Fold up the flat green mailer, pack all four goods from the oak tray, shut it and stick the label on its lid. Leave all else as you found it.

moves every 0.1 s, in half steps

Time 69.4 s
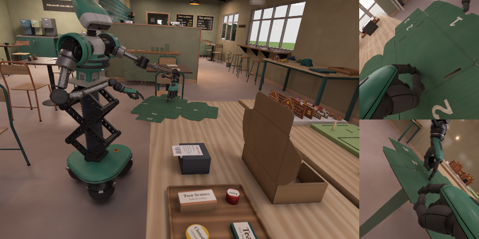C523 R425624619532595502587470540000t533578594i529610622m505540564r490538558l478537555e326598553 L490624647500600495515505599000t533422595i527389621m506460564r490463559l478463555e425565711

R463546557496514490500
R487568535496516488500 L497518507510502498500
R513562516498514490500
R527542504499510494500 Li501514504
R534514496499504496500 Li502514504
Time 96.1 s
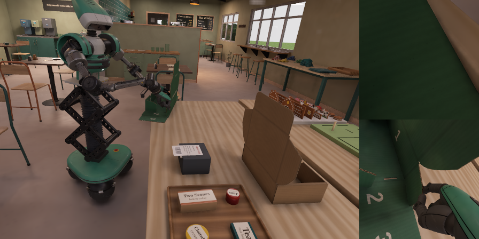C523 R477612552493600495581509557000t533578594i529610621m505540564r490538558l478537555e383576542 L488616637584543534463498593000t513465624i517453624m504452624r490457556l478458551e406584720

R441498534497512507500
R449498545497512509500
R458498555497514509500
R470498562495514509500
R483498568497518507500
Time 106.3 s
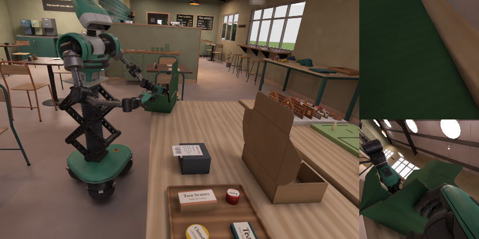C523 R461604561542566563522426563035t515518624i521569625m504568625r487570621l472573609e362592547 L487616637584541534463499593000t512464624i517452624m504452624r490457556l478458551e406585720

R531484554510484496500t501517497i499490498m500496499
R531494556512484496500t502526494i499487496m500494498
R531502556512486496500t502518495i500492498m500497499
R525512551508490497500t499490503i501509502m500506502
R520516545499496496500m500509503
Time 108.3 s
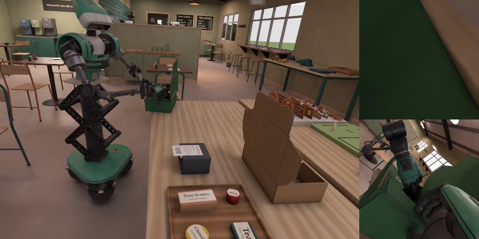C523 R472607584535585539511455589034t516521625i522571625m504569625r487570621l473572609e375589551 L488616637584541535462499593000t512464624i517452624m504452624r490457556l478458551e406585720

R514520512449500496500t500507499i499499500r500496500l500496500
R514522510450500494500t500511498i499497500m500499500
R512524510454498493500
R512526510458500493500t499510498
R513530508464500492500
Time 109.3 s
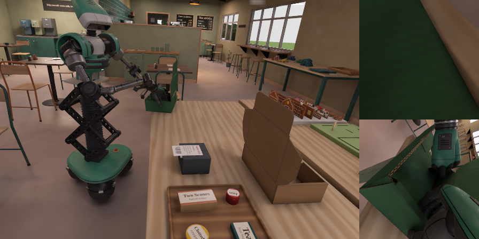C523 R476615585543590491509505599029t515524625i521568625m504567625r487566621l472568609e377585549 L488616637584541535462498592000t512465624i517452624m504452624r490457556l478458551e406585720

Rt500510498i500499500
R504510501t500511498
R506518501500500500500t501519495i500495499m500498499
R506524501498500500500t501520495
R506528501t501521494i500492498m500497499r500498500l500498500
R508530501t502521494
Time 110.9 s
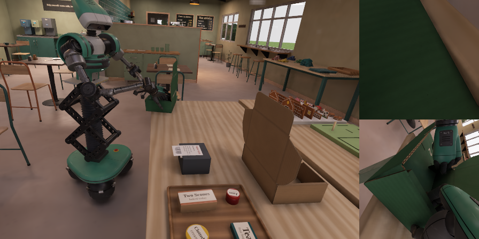C523 R477618583544590497509499600015t514533623i521564624m504563624r487564621l472566610e376586549 L488616637584541535462498592000t513465624i517452625m504452624r490457556l478458551e406585720

R502504502510500500500t505526490i499486495
R502504502510500500500m500493497r500498500
R502502502510500500500
R502500500510500500500t506524490i500486495r500499500
Rt507524491m501492497r501496499
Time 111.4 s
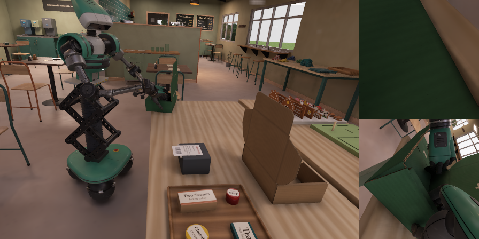C523 R477618582544590504509491599013t513535622i521563624m504563624r487563622l472563609e375587549 L488616637584541535462498592000t513465624i517452625m504452624r490457556l478458551e406585720

R502502502504500499500
Rr500495498
hold
R501502504t505518494i499490497m500494497r500497499
R501502506492500501500t502506498i499497499m500498499r501499500
R501502508482500503500t500499500i500501500m500501500r501501500l500501500
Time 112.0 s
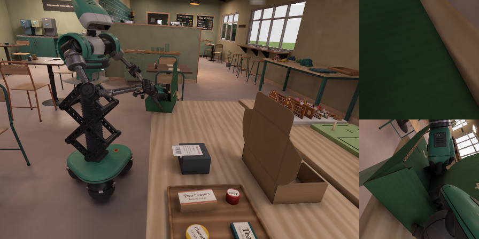C523 R477618582545590503509492599013t514534623i522563624m504562624r488561621l472563609e375587549 L488616637584541535462498592000t513465624i517452625m504452624r490457556l478458551e406585720

R502504510478500504500i500501500m500502500r500502500l500502500
R503506508478500502500t500500499i501501500m500502500r500503500l500503500
R503506504486500500500t500501499i500502500m500503500r500504500l500503500
Rt500497499i500506500m500506500r500507500l500507500
Rt501495500i499507500r500508500l500508500
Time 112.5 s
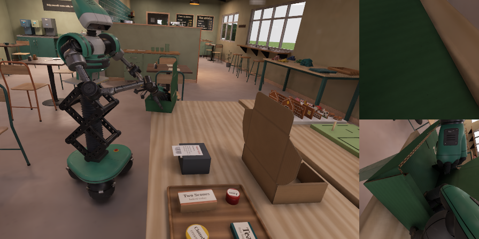C523 R477618583543590490509507599024t514528623i522568625m504566624r488566621l472568610e377585549 L488616637584541535462498592000t513465624i517452625m504452624r490457556l478458551e406585720

Rt501494501i499507500m500504501
Ri499505501m500502501
Ri499504501
hold
Ri500498500m499501501
R502502498i500495500
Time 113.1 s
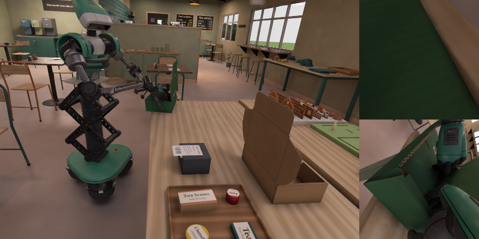C523 R477618583543590490509507599037t515522624i520577626m504571625r488572621l472574610e377585549 L488616637584541535462498592000t512465624i517452625m504452624r490457556l478458551e406585720

hold
R502502498i500495500
Ri501495499m500499499
hold
Ri500495499
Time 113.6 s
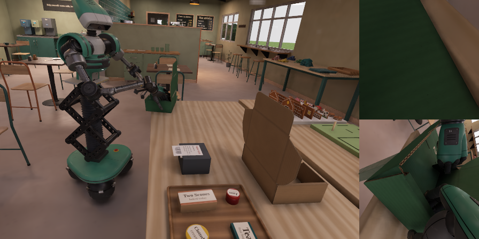C523 R477619583543590490509507599035t515522624i521573626m503571625r488572621l472574610e377586549 L488616637584541535462498592000t512464624i517452625m504452624r490457556l478458551e406585720

Rt500499500i500497499
R501500496504500501500t500504500i500499499m501495500r499495500l500495500
R501502494512500500500i500499500
R500504490518500499500i499500500m500495500r500495500
R500504490518500499500t500503501i500501501m500501500r500495500l500494500
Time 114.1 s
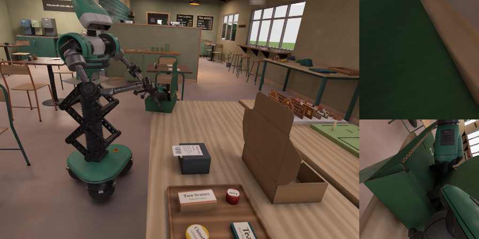C523 R477619582544590497509499600030t515525624i521573625m504569626r487567621l472569610e376586548 L488616637584541535462498593000t512464624i517452625m504452624r490457556l478458551e406585720

R501502492514500500500t500503500i500501500r500495500l500494500
Rt500503500r500499500l501494500
Rt500505500r500500499l501494500
Rl500494500
Rl500499500
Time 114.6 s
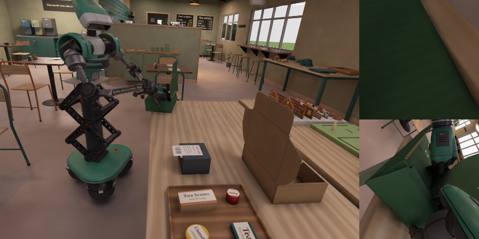C523 R477619582544590502509493599026t515531624i521573625m504571626r487567622l472562610e375587548 L488616637584541535462498593000t512464624i517452625m504452624r490457556l478458551e406585720

Rt500504500l500500499
Rt500504500
Rt500502500r501500500
Rt501511496i500494499m500495498r501499500l500505500
Rt502522491i499487497m500492497r500497499
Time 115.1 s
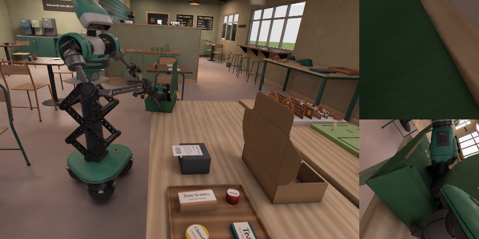C523 R477619582544590502509493599020t515535624i521572625m504570625r488568621l472565609e375587548 L488616637584541535462498593000t512464624i517452625m504452624r490457556l478458551e406585720

Rt504529486i499483496m500489496r500495499l500505500
hold
Rt504525488m500493498l500498500
Rt504522490r500497500l500498500
Rt504522490m500495499
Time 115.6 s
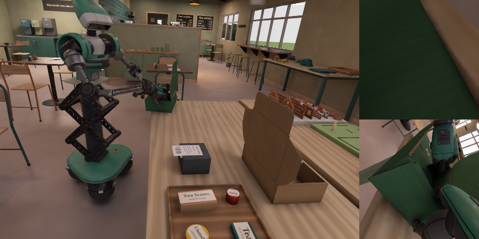C523 R477619580544590502510494599006t515542622i520562623m504563623r488563621l472566609e375587548 L488616637584541535463499593000t512465624i517452625m504452623r490457556l478458551e406585720

R500496510499500494500t503519492i500495499m500496499l500498500
R497498509493500485500t503517493i500496499r500497499
R497500507489500480500t503515494i500497499m500497499
R497500507486500478500t503514494i500498499m500498499
R497500505488500476500t502513495
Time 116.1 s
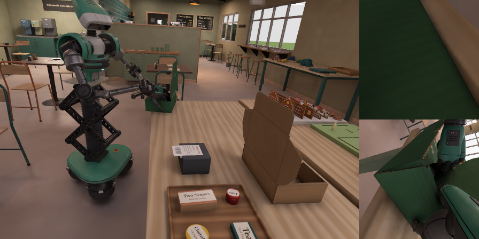C523 R477619580556583494509501600007t515542622i521563624m504563624r487563621l472564609e370589547 L488616637584541535463499593000t512464624i517452625m504452624r490457556l478458551e406585720

R497502505488498476500i500496499m500496499l500499500
R496504503489498480500
R498508502491500485500t501512496i500496500
R498516502496500488500
R498522502498500490500l500499500
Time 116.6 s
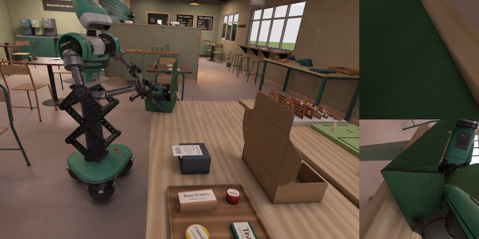C523 R477619580566574488510506599006t516541623i521563624m504562624r487562621l473563609e365591546 L488616637584541535462499593000t513464624i517452625m504452624r490457556l478458551e406585720

R498528500498498490500t500513495
R500534500t501515494i500495498r500500501
R500540500498496490500l500499500
R498544498498496488500
R498548498498496488500i499496499r500498500
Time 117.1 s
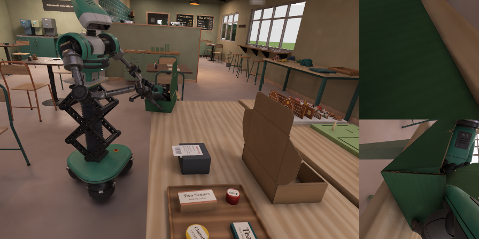C523 R477619581567573488511506599006t516541623i521563624m504562624r487562622l473562609e364591546 L488616637584541535462499592000t513464624i517452625m504452624r490457556l478458551e406585719

hold
hold
R499538496496494490500t502518493i500494499m501496499r500497499
R499530496497496494500t503526488i500489497m501494498r501496499
R499520496499496496500t503526486m501493497
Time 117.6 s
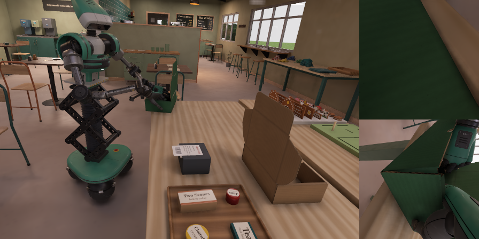C523 R476619580565575487511507599005t516542623i521563624m504562624r487561622l473562609e365591546 L488616637584541535462499592000t513464624i517452625m504452624r490457556l478458551e406585719

R499512496500496498500t503527486i500488495m500492497l500499500
R501504496500496500500i500488496l500498500
R501496496500498502500r500495498
R501496496i499488496
R502496498502498498500t503525487l500501500
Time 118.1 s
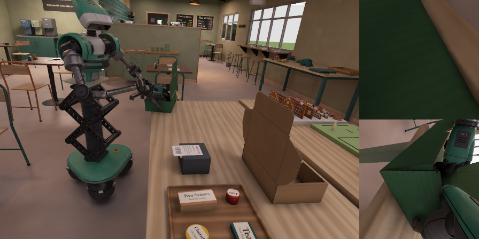C523 R476619580563577488510508599004t516544623i521563624m504562624r487561621l473560609e366590545 L488616637584541535462499593000t513464624i517452625m504452624r490457556l478458551e406585720

hold
hold
hold
R502504498501500496500t502522489i500489496r500497499l500499500
R502512500501500494500t501519491i500490497m501494498
R502516500501500492500t501517492i500491497
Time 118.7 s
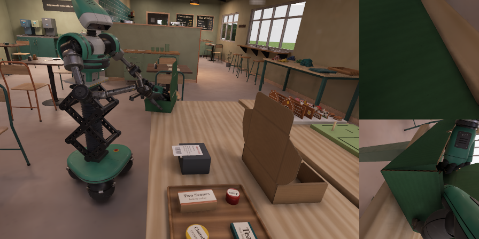C523 R476619580565575488510508599004t516543623i521562624m504562624r487561621l473561609e365590545 L488616637584541535462499593000t513464624i517452625m504452624r490457556l478458551e406585720

R502522500501498492500t500516493i499493498m500495499l500501500
R502528500500498490500t500516493
R502534500500498488500t501516493i499494498
R502540500498496488500t501516493m500496498
R502546500498496486500t501515494i500495499l500499500
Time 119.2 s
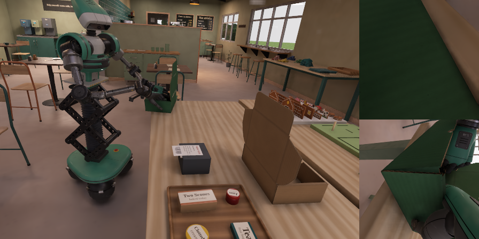C523 R476619580567573487511507599004t516542623i520562624m504561625r487560621l473562609e364591546 L487616637584541535462499593000t513464624i517452625m504452624r490457556l478458551e406585719

hold
R500546498m500497499
hold
Rl500501500
hold
R502546498
R502550500
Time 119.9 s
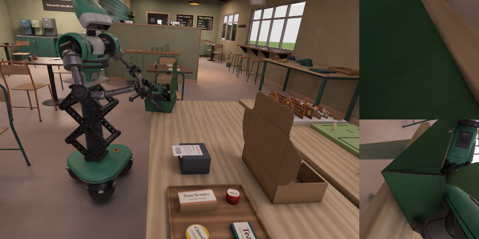C523 R476619580567573487512507599004t516542623i521562624m504561625r487561621l473562609e364591546 L487616637584541535462499592000t513464624i517452625m504452624r490457556l478458551e406585719

hold
hold
R502546500492494487500t503523490i500491497m500494498r501497499l500499500 L504512501t502486496i502509497m501504498
R500542500484494488500t503527487i500489496m501493497r501496499 L504510501t500499500i500499500m500501500
R500536502480494489500t503528486i499488496l500498500 Lt500501500m500499500
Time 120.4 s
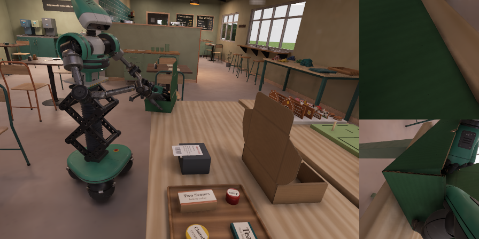C523 R476620580567573485511510599004t516542623i521562624m504561625r487560621l473561609e365591546 L487616637584541535462499592000t513465624i518452625m504452624r490457556l478458551e406585719

R502532502480494491500m501493497 L504510499t500502500i499499500m499498500
R502526502480494491500 L506510499t500502499i499499500m499498499
R502522502483496493500r500497499 L506504497499502494500t500502499i499497500m499496500r500500501
R502520500489498494500l499501500 L504480501495502505500t502507500i500487501m501489501r500501502l500502504e510484513
R502520500 L501450508489500518500t503513500i503482501m501483502r500502506l500501503
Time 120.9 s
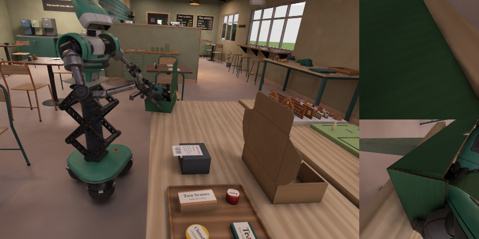C523 R476619580568569476509525596003t516542623i520562624m504560624r488558621l473560609e366590546 L487615637583543534463499593009t513470624i517446625m503446624r490457557l478459552e407584720

L488430516483498535500t503519500i503479501m502481501r500501504l501502506
R502520500497498496500 L473430519480496548500t501517500i504483500m502481501r500503504l501501504
L463436520479494554500t500516500i504482499m502481500r500502503l501501504
L457444523479492558500t500515500i503482499m501481500r500501503l500500502
L448450529479492558500t500514501i502481500m501481500r500500502l500500502
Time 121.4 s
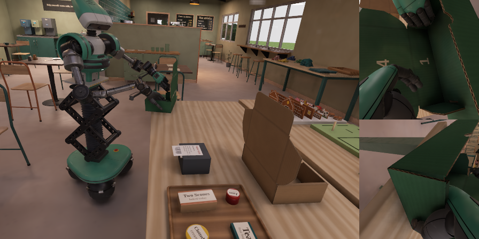C523 R476619580569568476509525596003t516542623i520562624m505560624r488557621l472561609e365590546 L479599642557578526459499591064t515495624i522416625m506416625r490461563l479461559e411574728

L439458536479492556500t500514500i501482500m500482500r500500502
L429474548484492549500t500512499i501488500m500484500r500500502
L420490558489492542500r500499501
L415500565490492536500t500504499i500496499r500499501
L414506567491492534500
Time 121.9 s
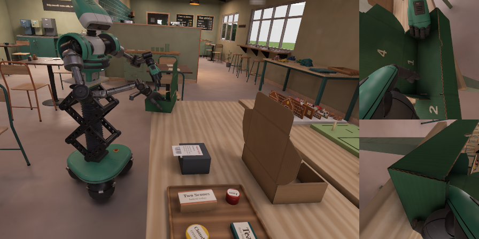C523 R476619580569568476509525596003t516542623i520562624m505560624r488557621l472561609e365590546 L458593655520597517455494589096t515511623i524397625m506394626r490460566l479461560e404566742

L416514569491492532500e432434580
L424528565493494532500
L453558544492496526500
L489582520493498517500
L523572516496498511500
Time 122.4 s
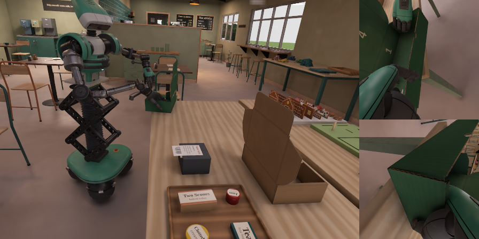C523 R476619580569568476509525596003t516542623i520562624m505560624r488557621l472561609e365590546 L442604668498599510453490588096t515512623i523395624m506394626r490460566l479461560e390554756

L549544524499498506500
L563518526
L568504517
L569496499500500500500
L565496477
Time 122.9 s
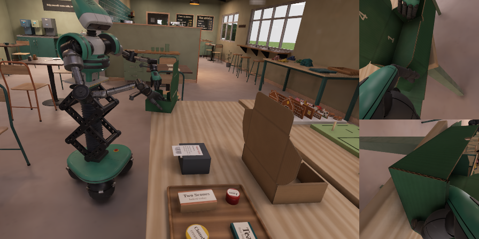C523 R476619580569568475510526596003t516542623i520562624m505560624r488557621l472561609e365590546 L456609672495599509453490588096t515512623i523395624m507395626r490460566l479461560e394560752

L554496457m499498499
L540498445
L518498436
L497500434
L477502437i501497499
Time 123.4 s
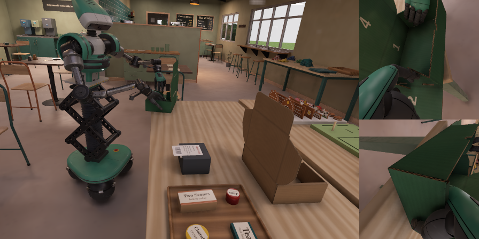C523 R476619580569568475510526596003t516542623i520562624m505560624r488557621l472561609e365591546 L463608660494599509453489588096t515512623i523396625m506393625r490460566l479461560e404569740

L463502447
L458502464i501497499
L465504482
L502502510
L536500537
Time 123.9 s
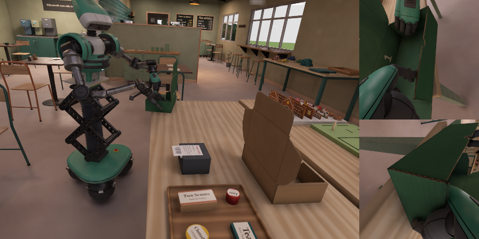C523 R476619580569568476509525596003t516542623i520562624m505560624r488557621l472561609e365591546 L456608651495599509453490587096t515512623i524393624m506393625r490460566l479461560e404571738

L548498559i501500500
L538498569i501501500
L521494576498500498500i500501500
L511484577495500493500
L522458571489500484500i500498499
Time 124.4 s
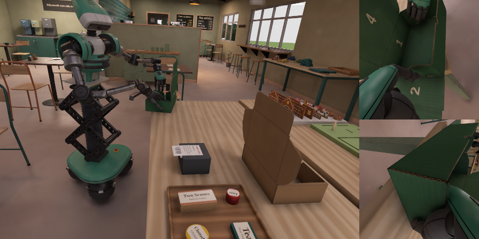C523 R476619580569568476509525596003t516542623i520562624m505560624r488557621l472561609e365591546 L463606669497600507452492588096t515512623i524397625m506393625r490460566l479461560e398564748

L534438561486500478500i500497499
L530452536490500486500
L514482512
L506500499500500500500
hold
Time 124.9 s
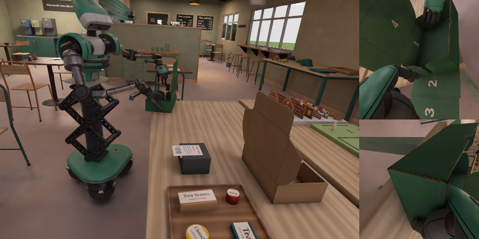C523 R476619580569568476509525596003t516542623i520562624m505560624r488557621l472561609e365591546 L468597677508600500452504588096t515512623i524396625m506393625r490460566l479461560e393556754

L502502498
Lr500500501
Li499498499r500502512l501501504
Li498498499m499501500r498488540l501500525
Li498498499m498501500r496456553l497477546
Lr497439541l492442540
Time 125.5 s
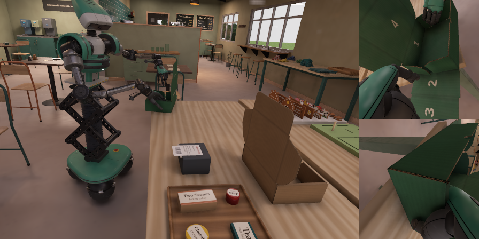C523 R476619580569568476509525596003t516542623i520562624m505560624r488557621l472561609e365591546 L468597677508600500452504588096t515512623i522398625m505394625r488449606l480461587e393556754

Lr499450516l492440518
Lr501472501l495460497
Lr501487498l500484493
Lr500493499l500491495
Le499512496
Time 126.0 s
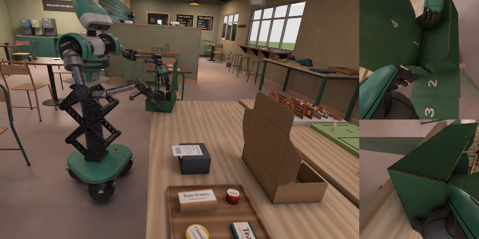C523 R476619580569568476509525596003t516542623i520562624m505560624r488557621l472561609e365591546 L468597677508600500452504588096t515512623i521398625m504394625r488394622l472399604e393556754

Le496534488
Le493552481
Le491558473
Le492562467
Le494564463
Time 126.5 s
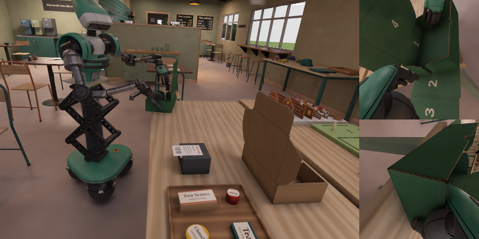C523 R476619580569568476509525596003t516542623i520562624m505560624r488557621l472561609e365590546 L468597677508600500452504588096t515512623i521398625m504394625r487393622l473399604e391569749

L502504500500500500500e492562461
R502520498490500500500 L497522521489500492500e454536493
R500520500480500499500 L490546548475500482500e407518524
R500520500480500499500 L483564570466498477500e377528516
L480570576461496474500e376548484
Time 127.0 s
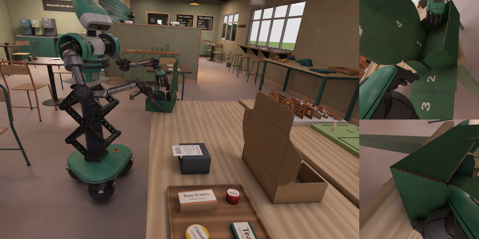C523 R476619580569566471508533594004t516543623i520563625m504561624r488557621l472561609e367590546 L466605685518597484454522586096t515512623i521398625m504394625r487393622l473399604e375579748

L481574580461496474500e388556458
L481578580461496474500
L484578576463498474500
L485584569466498475500
L492586548473498482500
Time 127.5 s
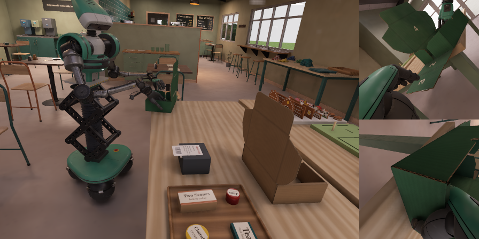C523 R476619580569566471508533594004t516543623i520563625m504560624r488557620l472561609e367590546 L462624705540579454461560570096t515512623i521398625m504394625r487393622l473399604e355593734

L497588521484500490500
L502588500
L504586489500500500500
L503570471
L504544451
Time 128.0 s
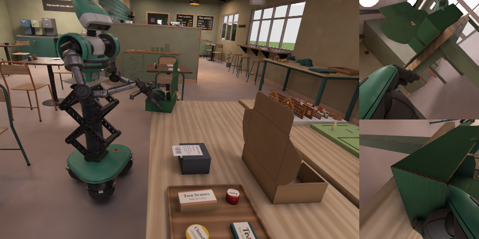C523 R476619580569566471508533594004t516543623i520563625m504560624r488557620l472561609e367590546 L462645705544573448464567565096t515512623i521398625m504394625r487393622l473399604e360599725

L502518439
L504496437
L503472457504500501500
L502448488507500503500e480488524
R502520500494502499500 L503432508507502503500
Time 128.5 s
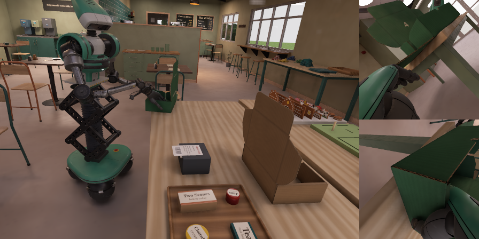C523 R476619580569566471508533594004t516543623i520563625m504560624r488557620l472561609e367590546 L462642693543575451463565567096t515512623i521398625m504394625r487393622l473399604e356600722

L504428512507504505500
L505446505m500499500
L504474501
hold
L502500500m500499500
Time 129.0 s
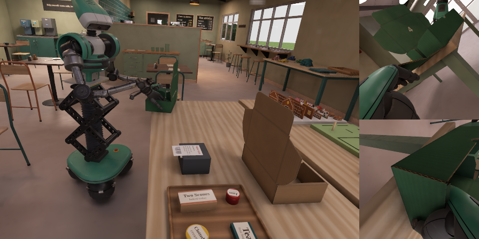C523 R476619580569566471507534594004t517543623i520563625m504560624r488557620l472561609e367590546 L462631695541578453463562569096t515512623i521398625m504394625r487393622l473399604e355597728

Li500498499m500500501r500501500l499499500
L505488495500504500500t500494501i500504500m500506500r500506500l500506503
L510468488498510498500t500489502i500509500m500512500r500512500l500510505
L517452481497516496500t500488501i500507499r500511500
L523446478497518496500t500487500m500510499r500511500l500510503
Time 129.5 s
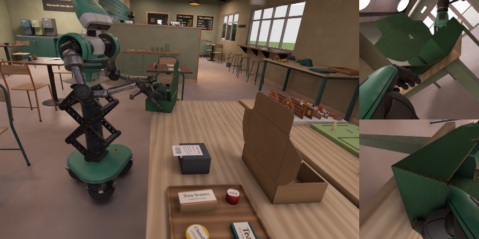C523 R476619580569566471508534594004t517543623i520563625m504560624r488556620l472561609e367590546 L464624692538576448470563571078t515501625i521408626m504406626r488405622l473410609e358596730

L524448472495518497500t500490500i500506499m500511500r500511500l500511501
L525450467493516497500t500489500i500511500m500512500r500511500l500510500
L526454459491516495500t500489500i500512500m500512500r500511500
L525456453491516495500t500490500i500512500m500512500r500512500l500507499
L522460450491516497500t500490500i500512500m500511500r500512500l500503500
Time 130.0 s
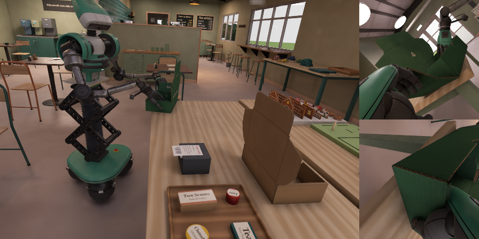C523 R477619580569566469508535593003t517543623i520563625m504560624r488556620l472561609e367590546 L469611682533571438483569570045t515484625i521423626m504425626r488423622l473424609e369596730

L522462448491516497500t500490500i500505500m500505500r500505500l500504500
L521468444491516497500t500497500i500505500m500503500r500505500l500503500e545498489
L520472440491516497500t500496500i500503500
L520476440491516497500t500497499m500502499l500502500
L519480440489516498500t500490498i500505499m500503499
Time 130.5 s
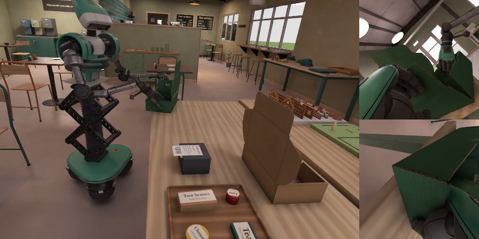C523 R476619580569566469508535593003t517543623i520563625m504560624r488556620l472561609e367590546 L473603668525566429494574567031t515477625i521431625m504431625r488430622l473428609e381596725

L519490440489516498500t500499500i500501500m500499500
L518500438488516498500i500498500
L517508442490512500500
L512514447496506499500i500496500
L509514454506502497500i500497501
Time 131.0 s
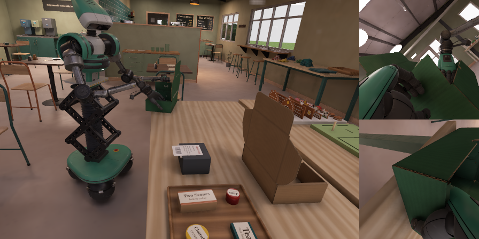C523 R476619580569566469508535593003t517543623i520563625m504560624r488556620l472561609e367590546 L476602653518559421503580560028t515475625i521434624m504430625r488430622l473428609e390596716

L507516454517500495500i500495502
L505516459534500494500i500493502
L501516467546500494500i500494501
L500516478551500492500
L503520479551500490500
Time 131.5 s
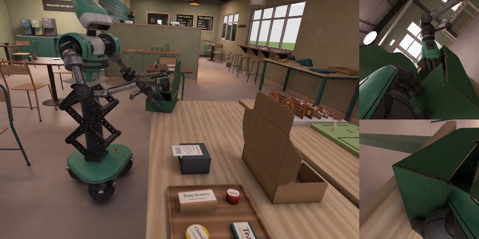C523 R477619580569566469508535593003t517543623i520563625m504560624r488556620l472561609e367590546 L476605646522581445508555583034t514478625i521427626m504430625r488430622l473428609e394593719

L505520483549500488500t501495499i500503500m500501500r500505500l500505500
L506520485548500486500t502490498i500506499
L506520487546500484500
L506522487544502485500m500501500
L508528487540502485500t500491499
